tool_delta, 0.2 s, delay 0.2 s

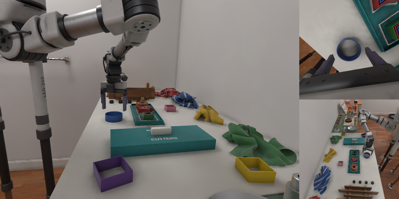R -159 211 782, 1 100 1, 97 0 -23, 94. Base. Camera 272, 1 21 98, 100 -4 0

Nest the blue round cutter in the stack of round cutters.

R499499504501499500500 B500500500
